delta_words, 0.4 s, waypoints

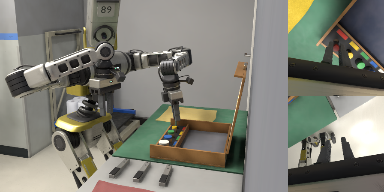R -132 333 1092, 0 100 0, -56 0 -83, 27. L 131 416 1274, 17 99 4, 19 1 -98, 15. Base. Camera 485, 0 25 97, 100 0 0

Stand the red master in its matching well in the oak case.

R right 0 L right 4 down 3 near 1 tipaway 0 close 15 B500500500
